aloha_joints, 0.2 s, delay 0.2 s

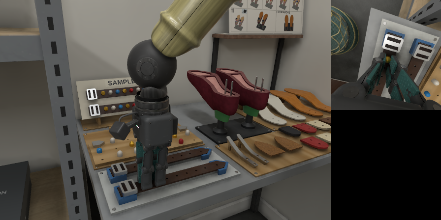R joints 133 0 32 106 -39 -38 148, 670 52 26, 0 1 -100, 100 -4 0, 12. Torso joints 526. Camera 291 218 325, 83 -43 -35, -45 -89 2
[2.321, 0.001, 0.567, 1.850, -0.672, -0.667, 2.575, 0.11, 0.526]

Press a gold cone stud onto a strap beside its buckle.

[2.323, 0.002, 0.573, 1.851, -0.685, -0.681, 2.590, 0.00, 0.523]
